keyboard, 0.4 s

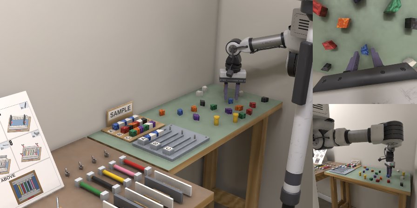R 337 672 1831, 0 100 1, -100 0 9, 35. Base. Camera 701, 0 36 93, 100 -1 0

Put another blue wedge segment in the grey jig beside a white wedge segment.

> a1 f5 x22
